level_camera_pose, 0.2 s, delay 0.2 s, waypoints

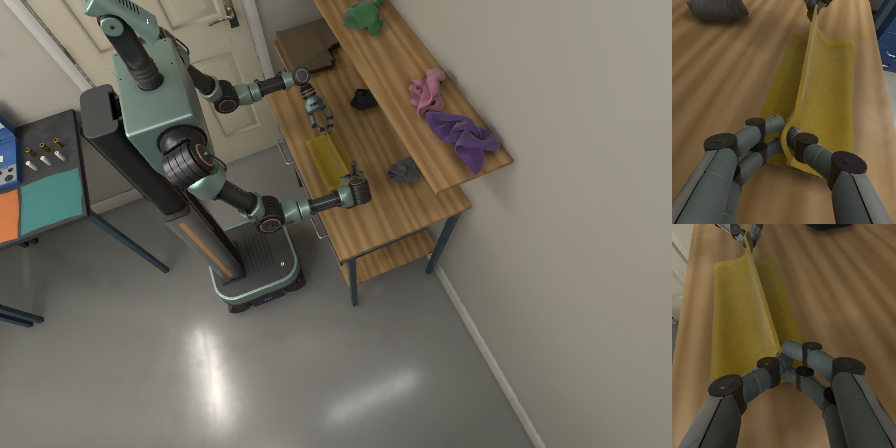R -23 1279 836, -14 68 72, 99 4 16, 0, tips 0 -1 144, 12 6 146, -12 0 145. L -123 1284 1074, 39 68 -62, -83 -3 -56, 0, tips 0 8 146, 12 -8 148, -12 -5 146. Base. Camera 2148, -6 90 44, 100 6 0
R494820459486568572599504516000t500500500i500500500m500500500 L469821518539568438417497444000t500500500i500500500m500500500 B500500500

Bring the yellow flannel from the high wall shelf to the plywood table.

R499825461484568571599508514000t500520487i500485492m500488494 L475825520537568437418492443000t500476486i500521490m500517491
